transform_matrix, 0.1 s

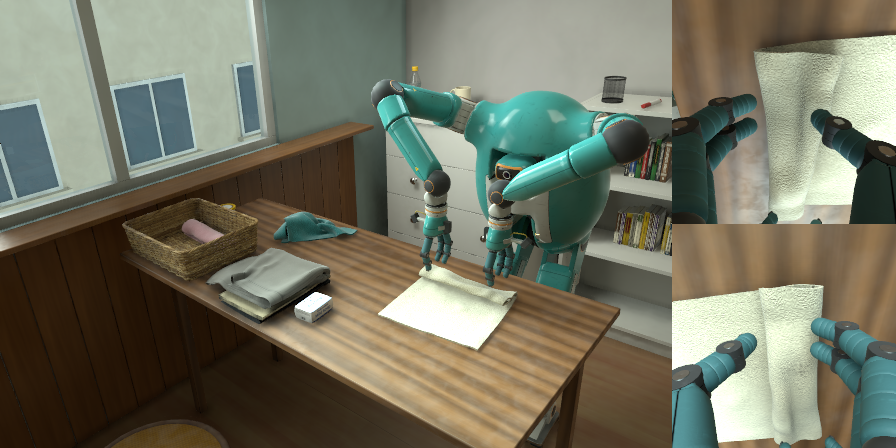R 428 -93 822, 1 0 -100, -100 0 -1, 46, tips 0 -32 146, 12 31 147, -12 31 147. L 404 84 821, 0 0 -100, 100 1 0, 46, tips 0 32 146, 12 -31 147, -12 -31 147. Base. Camera 1610 655 1557, -66 -63 -40, -67 74 -6
right matrix: 0.001 -1.000 0.014 0.428 -1.000 -0.001 -0.003 -0.093 0.003 -0.014 -1.000 0.822; gripper: 0.046; thumb: 0.000 -0.032 0.146; index: 0.012 0.031 0.147; middle: -0.012 0.031 0.147
left matrix: -0.009 1.000 0.001 0.404 1.000 0.009 -0.004 0.084 -0.004 0.001 -1.000 0.821; gripper: 0.046; thumb: 0.000 0.032 0.146; index: 0.012 -0.031 0.147; middle: -0.012 -0.031 0.147
base: 0.000 0.000 0.000

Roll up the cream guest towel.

right matrix: 0.001 -1.000 0.023 0.423 -1.000 -0.001 -0.002 -0.093 0.002 -0.023 -1.000 0.821; gripper: 0.044; thumb: 0.000 -0.030 0.145; index: 0.012 0.029 0.146; middle: -0.012 0.029 0.146
left matrix: -0.009 1.000 0.010 0.402 1.000 0.009 -0.003 0.084 -0.003 0.009 -1.000 0.820; gripper: 0.044; thumb: 0.000 0.030 0.146; index: 0.012 -0.030 0.147; middle: -0.012 -0.029 0.147
